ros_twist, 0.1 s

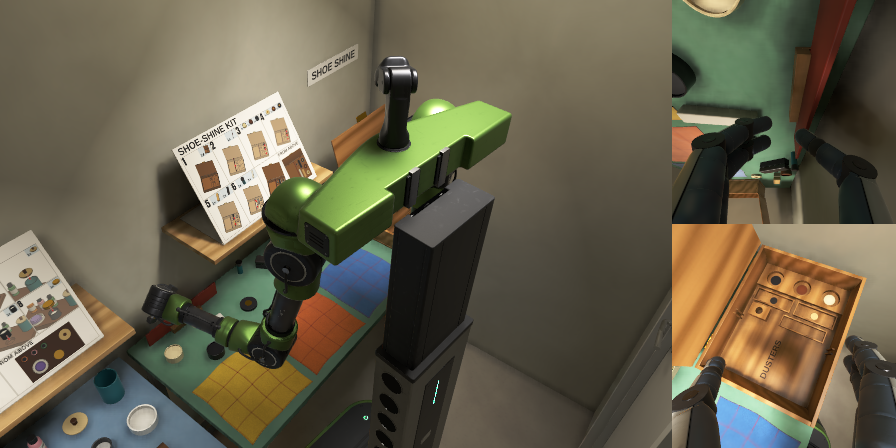R 341 -557 1063, 29 -41 -87, -82 -58 0, 126, tips 0 -75 146, 12 74 147, -12 74 147. L 575 282 927, 8 -50 -86, 100 6 6, 25, tips 0 21 145, 12 -21 146, -12 -21 146. Base. Camera -532 749 2240, 53 -54 -66, -72 -70 0

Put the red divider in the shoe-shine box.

right_twist: {linear: {x: 0.000, y: 0.000, z: 0.000}, angular: {x: 0.00, y: 0.00, z: 0.00}}
right_gripper: {position: 0.126}
right_thumb: {thumb_x: 0.000, thumb_y: 0.000, thumb_z: 0.000}
right_index: {index_x: 0.000, index_y: 0.000, index_z: 0.000}
right_middle: {middle_x: 0.000, middle_y: 0.000, middle_z: 0.000}
left_twist: {linear: {x: 0.074, y: 0.004, z: -0.034}, angular: {x: 0.00, y: -0.08, z: 0.13}}
left_gripper: {position: 0.022}
left_thumb: {thumb_x: 0.000, thumb_y: 0.000, thumb_z: 0.000}
left_index: {index_x: 0.000, index_y: 0.000, index_z: 0.000}
left_middle: {middle_x: 0.000, middle_y: 0.000, middle_z: 0.000}
cmd_vel: {linear: {x: 0.000, y: 0.000}, angular: {z: 0.00}}
